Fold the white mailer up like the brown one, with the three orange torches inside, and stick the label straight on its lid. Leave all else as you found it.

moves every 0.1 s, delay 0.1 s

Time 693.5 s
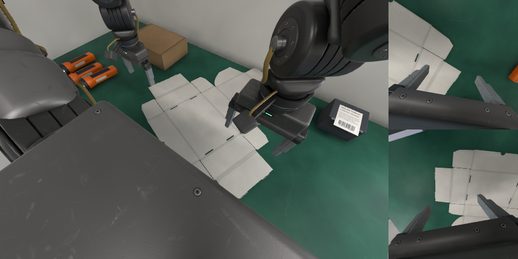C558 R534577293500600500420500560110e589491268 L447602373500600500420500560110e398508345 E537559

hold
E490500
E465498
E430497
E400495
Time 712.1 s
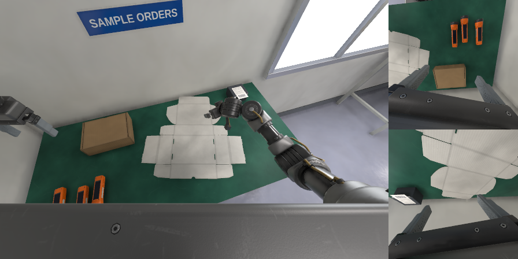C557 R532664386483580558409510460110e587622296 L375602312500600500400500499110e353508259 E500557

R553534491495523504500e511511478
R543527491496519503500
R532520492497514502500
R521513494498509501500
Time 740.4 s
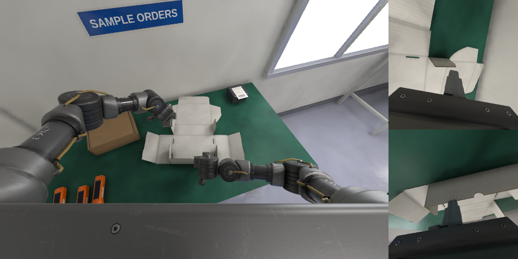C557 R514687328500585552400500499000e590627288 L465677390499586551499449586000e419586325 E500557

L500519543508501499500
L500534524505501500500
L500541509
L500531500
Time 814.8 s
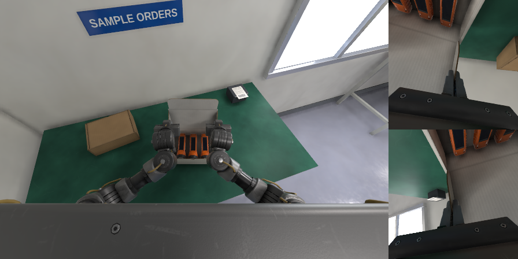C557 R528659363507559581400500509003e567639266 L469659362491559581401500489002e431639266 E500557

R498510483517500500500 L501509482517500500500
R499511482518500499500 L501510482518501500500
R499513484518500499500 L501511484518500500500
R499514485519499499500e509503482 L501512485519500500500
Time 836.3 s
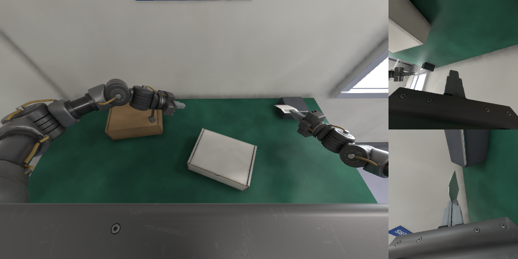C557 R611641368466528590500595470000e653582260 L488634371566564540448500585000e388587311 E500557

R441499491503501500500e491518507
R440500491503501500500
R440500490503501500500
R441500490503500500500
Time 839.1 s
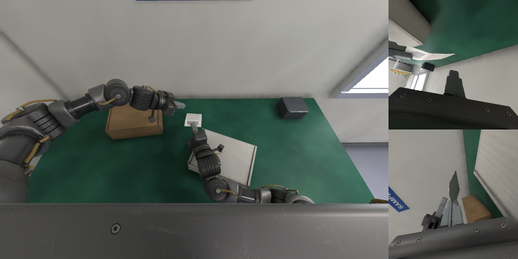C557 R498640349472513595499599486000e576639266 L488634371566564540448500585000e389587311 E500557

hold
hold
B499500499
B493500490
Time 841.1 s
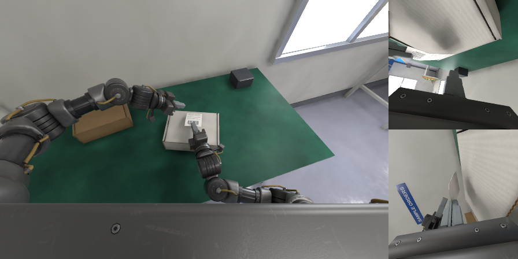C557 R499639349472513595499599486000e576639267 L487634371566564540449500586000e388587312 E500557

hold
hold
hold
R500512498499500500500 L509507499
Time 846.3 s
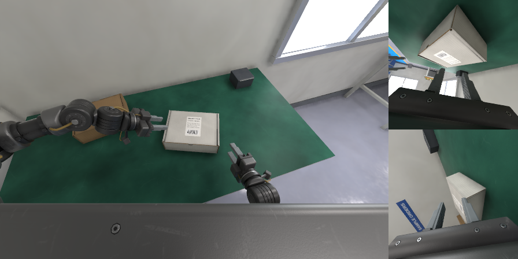C557 R539643321472532591498594466040e618628245 L463630345566564540448500585040e362581288 E500557

L487495500
hold
hold
hold
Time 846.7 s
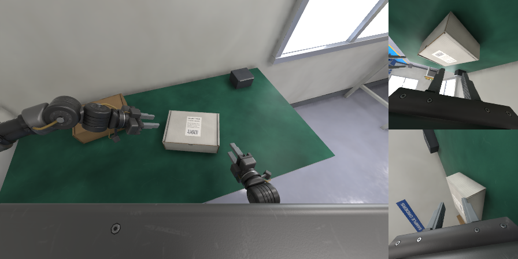C557 R539643321472532591498594466040e617628245 L459629345566564540448500586040e360579285 E500557

hold
L518507509500500500490
L537514518500500500481e530516531
L551518524
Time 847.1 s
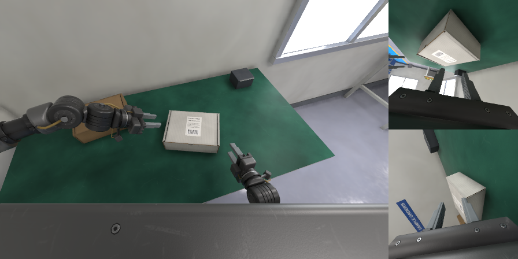C557 R539643321472532591498594466040e618628245 L466631348566564540448500586029e365582292 E500557

L551518525500500501482
L549518523
L547518522500500500495
L547519523
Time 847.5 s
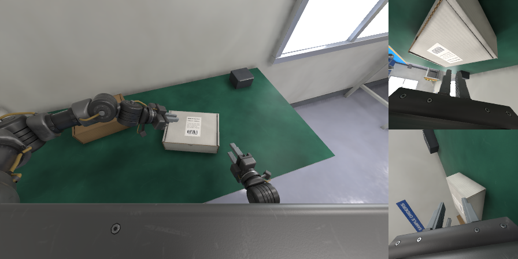C557 R539643321472532591498594466040e617628245 L482638356566564539449500586005e377588301 E500557

L546520522500499500495
L538524518e538515515
L527527512
L514525506
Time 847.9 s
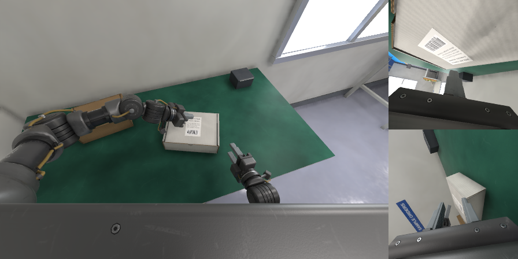C557 R539643321472532591498594466040e617628245 L500647364565564540448500586000e397596310 E500557

R499499499 L506520502
L501515501
L500511501
L500506504
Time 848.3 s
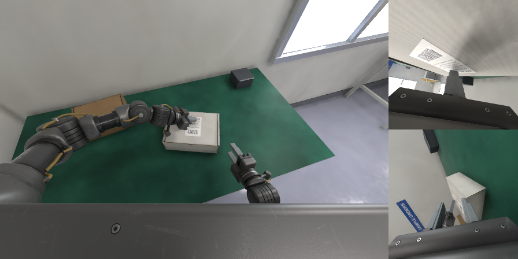C557 R539643321472532591498594466040e618628245 L502654366566564540448500585000e400600310 E500557

L500504506
L500504508
L499504509
L499504509
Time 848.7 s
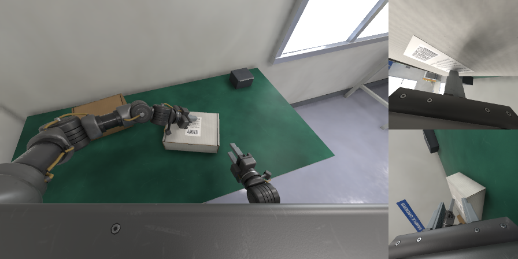C557 R539643321472532591498594466040e618628245 L502654369566564540448500585000e402600311 E500557

L500504508
hold
hold
L499504501
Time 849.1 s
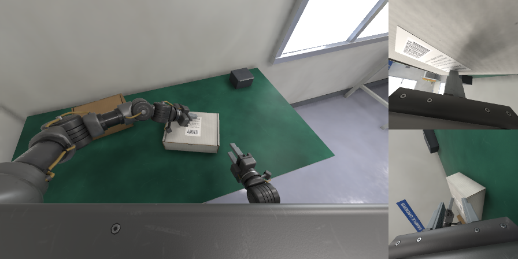C557 R539643321472532591498594466040e617628245 L502653371566563540448500585000e403599312 E500557

hold
hold
L495489498
L489475495499500501510
L475465489e469479498
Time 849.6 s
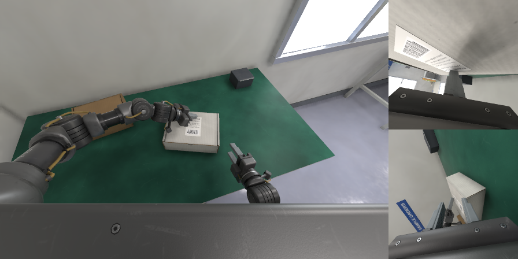C557 R539643321472532591498594466040e617628245 L501651370566564540448500585000e400597312 E500557

L460470481500501500520e457479489
L449474476e448479480
L446477474500500500517
L447478474
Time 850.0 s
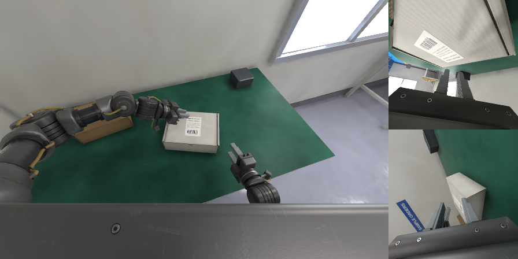C557 R539643321472532591498594466040e618628245 L486640363566564540448500586027e382589305 E500557

L447478474500500500510
L447477473
L450479475
L467486483
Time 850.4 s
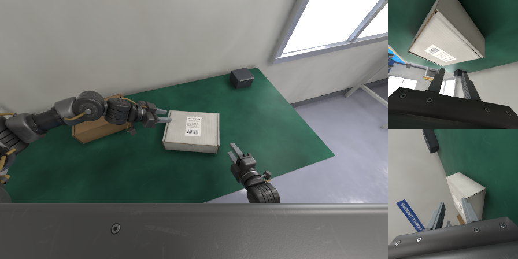C557 R539643321472532591498594466040e618628245 L466631352565564540448499585040e364581291 E500557

L485494493
hold
hold
hold
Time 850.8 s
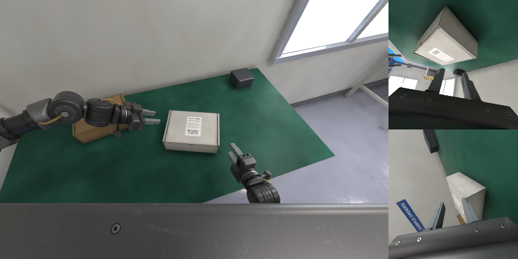C557 R539643321472532591498594466040e618628245 L460629350565564540448500585040e362579288 E500557

L500500499
hold
L500500499
hold
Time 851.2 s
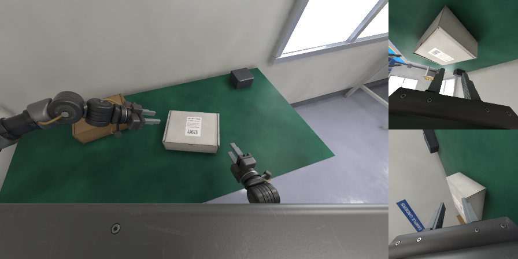C557 R539643321472532591498594466040e618628245 L460629350565564540448500585040e362579289 E500557

hold
hold
hold
hold
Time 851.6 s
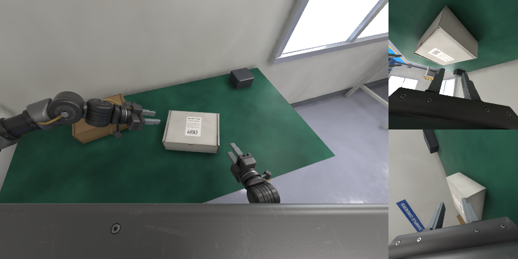C557 R539643321472532591498594466040e618628245 L460629349565564540448500585040e362579288 E500557

hold
hold
hold
hold
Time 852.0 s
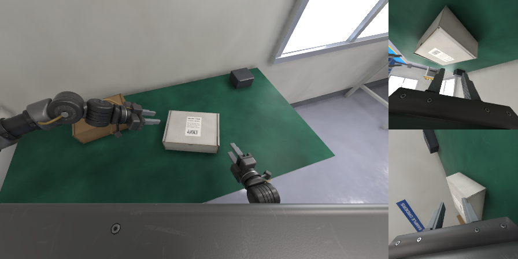C557 R539643321472532591498594466040e618628245 L460629349565564540448500585040e361579288 E500557

hold
hold
hold
hold
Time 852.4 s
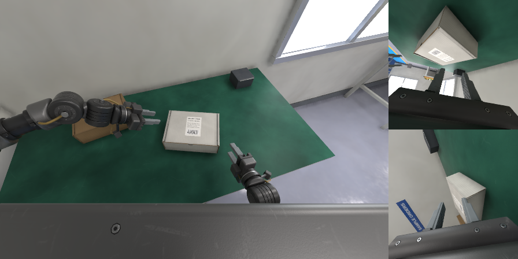C557 R539643321472532591498594466040e618628245 L460629349565564540448500585040e362579288 E500557

done
